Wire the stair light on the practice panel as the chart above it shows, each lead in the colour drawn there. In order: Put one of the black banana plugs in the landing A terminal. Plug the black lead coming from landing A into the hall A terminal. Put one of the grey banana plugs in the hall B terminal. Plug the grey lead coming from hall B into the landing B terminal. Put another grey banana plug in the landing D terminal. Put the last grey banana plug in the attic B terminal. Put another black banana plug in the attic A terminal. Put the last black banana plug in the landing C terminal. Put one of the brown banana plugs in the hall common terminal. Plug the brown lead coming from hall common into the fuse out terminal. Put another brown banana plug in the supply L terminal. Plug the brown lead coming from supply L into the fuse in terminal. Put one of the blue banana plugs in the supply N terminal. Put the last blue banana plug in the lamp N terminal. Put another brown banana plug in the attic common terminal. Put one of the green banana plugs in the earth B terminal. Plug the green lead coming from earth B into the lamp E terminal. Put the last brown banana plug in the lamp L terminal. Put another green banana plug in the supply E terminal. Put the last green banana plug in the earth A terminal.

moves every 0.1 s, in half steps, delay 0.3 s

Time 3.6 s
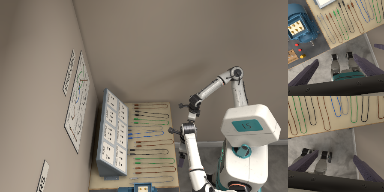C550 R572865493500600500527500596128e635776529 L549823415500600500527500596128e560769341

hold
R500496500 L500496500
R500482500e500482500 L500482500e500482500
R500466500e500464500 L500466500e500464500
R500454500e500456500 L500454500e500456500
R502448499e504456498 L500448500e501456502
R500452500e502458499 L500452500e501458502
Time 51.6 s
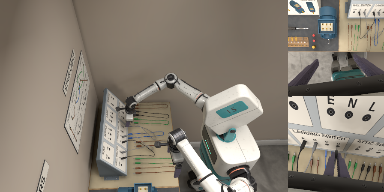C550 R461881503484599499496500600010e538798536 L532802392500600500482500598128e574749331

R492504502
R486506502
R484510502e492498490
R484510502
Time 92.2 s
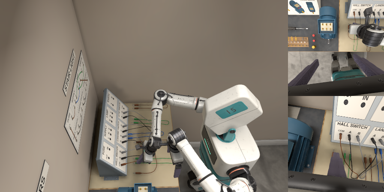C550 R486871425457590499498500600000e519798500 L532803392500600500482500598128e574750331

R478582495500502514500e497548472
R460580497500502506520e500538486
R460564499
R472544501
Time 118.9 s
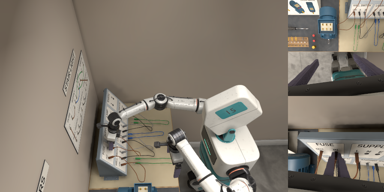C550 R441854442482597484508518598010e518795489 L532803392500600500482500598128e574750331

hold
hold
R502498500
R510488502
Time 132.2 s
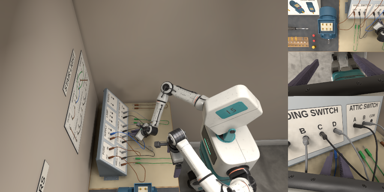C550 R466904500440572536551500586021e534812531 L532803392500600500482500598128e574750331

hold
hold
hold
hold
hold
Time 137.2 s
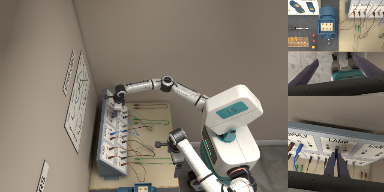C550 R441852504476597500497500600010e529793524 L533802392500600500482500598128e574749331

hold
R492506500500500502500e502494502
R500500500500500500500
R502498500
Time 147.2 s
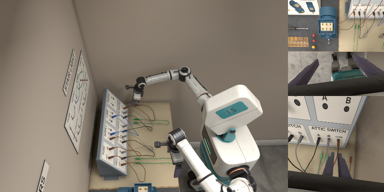C550 R472872543466594504504498600000e568802557 L532803392500600500482500598128e573750331

R571516474503516534500e610532507
R549538481503514532500
R526554485501512530500
R512550490501508520500
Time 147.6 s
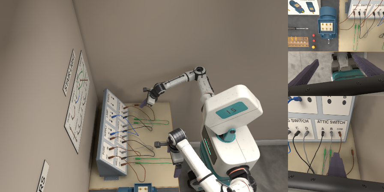C550 R487871538446584511515497599000e589807561 L532803392500600500482500598128e573750331

R504534494500504512500
R500516496
hold
hold
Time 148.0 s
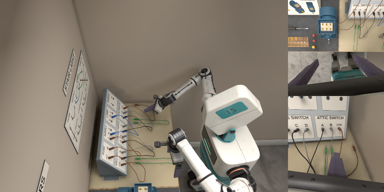C550 R493882535432571516524500597000e600811561 L532803392500600500482500598128e573750331

R500500502
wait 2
R500500502
R500502502
R500502502
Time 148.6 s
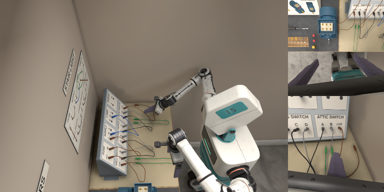C550 R493882535431571517524500597000e600811561 L532803392500600500482500598128e574750331

hold
hold
R494514498e482488503
R484532500500498500500e462480503
R464548507e430478500
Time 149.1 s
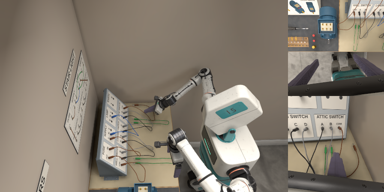C550 R493883535432571517524500597000e600811561 L532803392500600500482500598128e574750331

R448556511500500500524e414484496
R452552509
R460540507
R466530501
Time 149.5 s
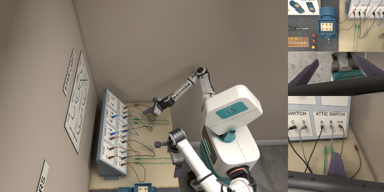C550 R489889536431571516523500597000e592807562 L532802392500600500482500598128e574750331

R470524495
R474518487
R478512483
R484516488
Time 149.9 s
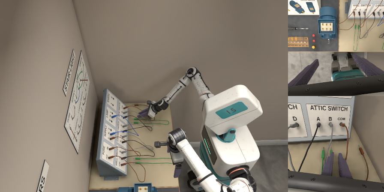C550 R479899537431571516523500597024e577807560 L532803392500600500482500598128e574750331

R492522496
hold
R500504500
hold
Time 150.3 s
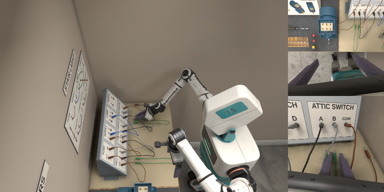C550 R474902534431571516523500597024e569808557 L532803392500600500482500598128e574750331

R500500500500500500476
hold
hold
hold
hold
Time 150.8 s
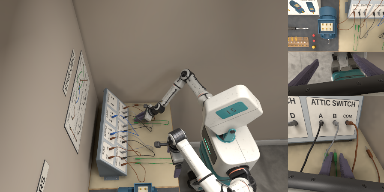C550 R474904534431571516523500597024e568808557 L532803392500600500482500598128e574750331

hold
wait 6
R504486502
R512472506
R526470511
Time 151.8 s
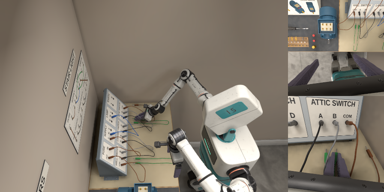C550 R474904535431571516523500597010e568808557 L532803392500600500482500598128e574750331

R540472517
R554454506
R560436492
R540428493504496494500
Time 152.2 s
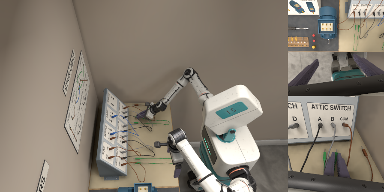C550 R478899536432571516523500597010e573807559 L532803392500600500482500598128e574750331

R510430500508492488500
R470432509511488482500
R438432518515484476500
R423430520519482471500
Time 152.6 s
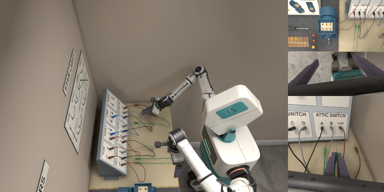C550 R488885536433573516521498598010e590806562 L532802392500600500482500598128e573750331

R419430520519480471500
R417430520519480471500
R417430520519480471500
R419430520519482473500
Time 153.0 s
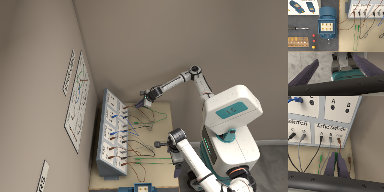C550 R475870540446582518507483598010e581805561 L532803392500600500482500598128e573750331

R419436520519482475500e394468437
R422454516517484479500
R430474512514488484500
R448496509510494490500
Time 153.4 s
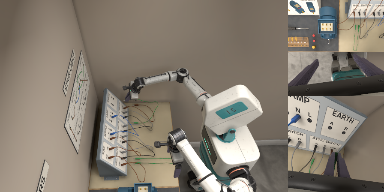C550 R454853545463590523485470594010e551799548 L532803392500600500482500598128e574750331

R464508507508498496500
R480510507
hold
hold
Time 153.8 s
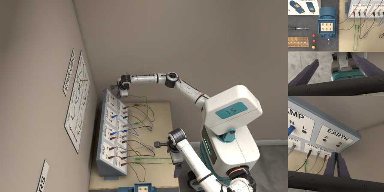C550 R442850546471592527476466591010e537796535 L532803392500600500482500598128e574750331

hold
hold
R500502500500498500500
R496504500
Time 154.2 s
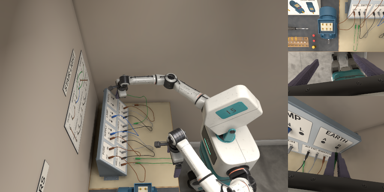C550 R442851546470591528476465591010e536797534 L532803392500600500482500598128e574750331

R490508500
R482512499
R478512499
R478514499
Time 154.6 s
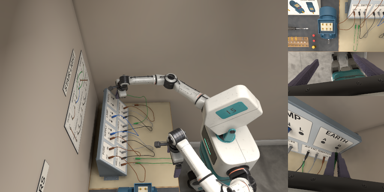C550 R441851546470591527476465590010e536797534 L532803392500600500482500598128e574750331

R476516499500500504500
R474516499500500508500
R476516501
hold
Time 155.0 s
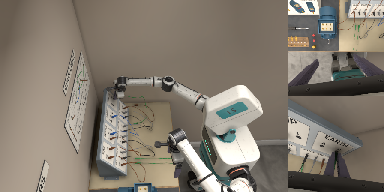C550 R437854546470591528476465590010e532798528 L533802392500600500482500598128e573750331

hold
R492506500498498502500
R500500500498498498500
R502500500
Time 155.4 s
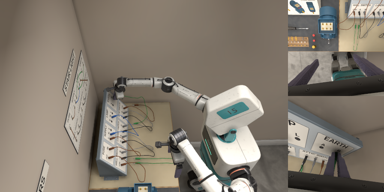C550 R437854546470591528477465591010e531799528 L533802392500600500482500598128e574750331

R500500500500498500514
hold
hold
hold
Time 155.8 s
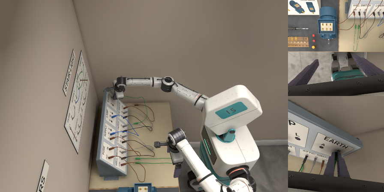C550 R437854546470592527476465591010e532798529 L532803392500600500481500598128e573750331

hold
hold
R502498500
R510488498
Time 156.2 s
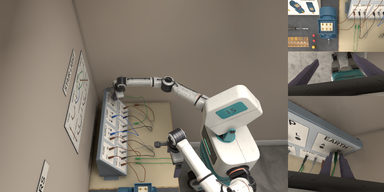C550 R437854546470592527475465590024e532798528 L532803392500600500482500598128e574750331

R522474495
R540458489
R558450482500500500476e543476549
R577458472498502500500
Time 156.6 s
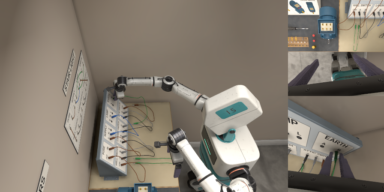C550 R439851546470591527475465590024e534797531 L532803392500600500482500598128e574750331

R593474463492504498500
R599492459484508498500
R599506459476512501500
R601514457472514501500
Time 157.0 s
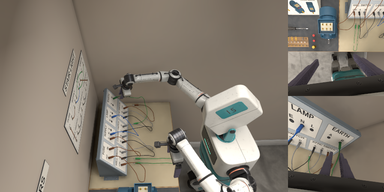C550 R455842540469592526477467591024e546795544 L532803392500600500482500598128e573750331

R601520457470514499500
R597530459470512503500
R589544465472510509500
R569566476478508515500
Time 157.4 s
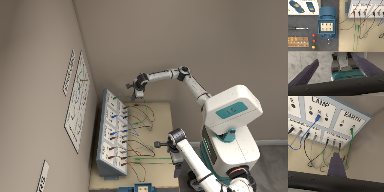C550 R474844532469594513485481597000e559798552 L532803392500600500482500598128e573750331

R550584485485506520500
R528598491491502524500e592520511 Le500500500
R508600498495500528500e572514504
R490590498497500528500e542506501
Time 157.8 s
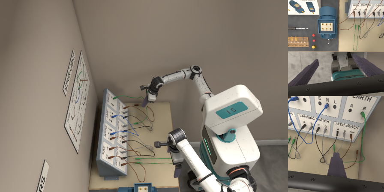C550 R492858525459591499493498600000e586805561 L532803392500600500482500598128e573750331

R480578499497500526500
R480556497497498520500
R486534498498498512500
R492516500
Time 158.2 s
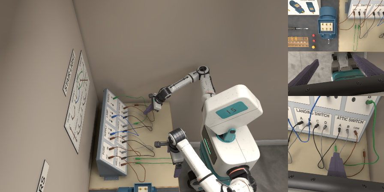C550 R492876525443582497494500600000e595806562 L532802392500600500482500598128e573750331

hold
hold
hold
R498514496500496502500
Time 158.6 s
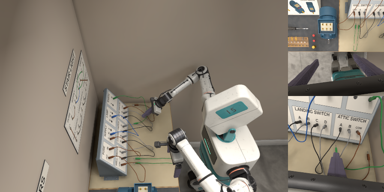C550 R489883524436577495493500600000e594806562 L532803392500600500482500598128e573750331

R492530490500494502500
R476546491500494502500
R460554493500496500524
R460552493
R466542495
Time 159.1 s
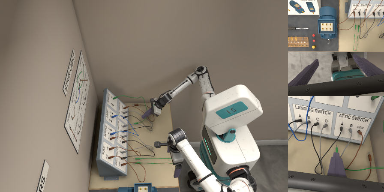C550 R488886523436577494491500600000e592806562 L532803392500600500482500598128e573750331

R472532501
R472526505
R474520511
R478514515
